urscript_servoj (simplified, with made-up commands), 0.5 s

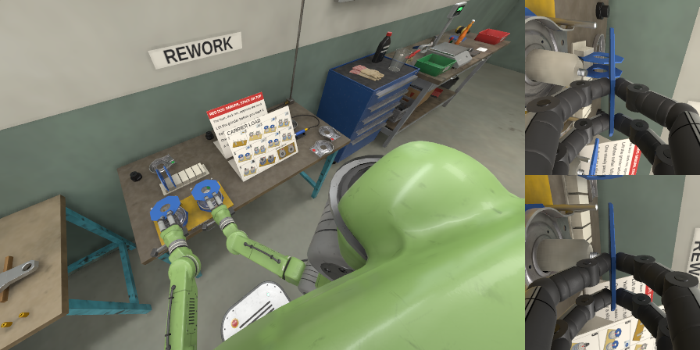R joints -25 -25 28 73 68 31 -79, 564 -88 143, 99 -1 -12, 12 0 99, 0, tips 18 -6 146, 18 8 146, -18 7 146, -18 -7 146. L joints -23 -13 0 100 107 28 66, 568 96 165, 98 0 -21, 21 7 97, 0, tips 18 6 146, 18 -8 146, -18 -7 146, -18 7 146. Torso joints 839. Base. Camera 92 -43 857, 49 -35 -80, -57 -82 0
right: servoj([-0.4432, -0.4382, 0.4837, 1.2702, 1.1881, 0.5344, -1.3734])
right: rq_move(255)
right: set_thumb([0.018, -0.006, 0.146])
right: set_index([0.018, 0.008, 0.146])
right: set_middle([-0.018, 0.007, 0.146])
right: set_ring([-0.018, -0.007, 0.146])
left: servoj([-0.3959, -0.2333, 0.0076, 1.7485, 1.8661, 0.4876, 1.1524])
left: rq_move(255)
left: set_thumb([0.018, 0.006, 0.146])
left: set_index([0.018, -0.008, 0.146])
left: set_middle([-0.018, -0.007, 0.146])
left: set_ring([-0.018, 0.007, 0.146])
set_torso([0.839])
set_base([0.000, 0.000, 0.0000])

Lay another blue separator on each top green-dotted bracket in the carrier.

right: servoj([-0.4435, -0.4383, 0.4832, 1.2709, 1.1869, 0.5353, -1.3723])
right: set_thumb([0.018, 0.012, 0.137])
right: set_index([0.018, -0.018, 0.132])
right: set_middle([-0.018, -0.017, 0.132])
right: set_ring([-0.018, 0.017, 0.132])
left: servoj([-0.3707, -0.1690, -0.1189, 1.6709, 1.3069, 0.4210, 1.6801])
left: set_thumb([0.018, -0.010, 0.137])
left: set_index([0.018, 0.017, 0.132])
left: set_middle([-0.018, 0.016, 0.132])
left: set_ring([-0.018, -0.017, 0.132])
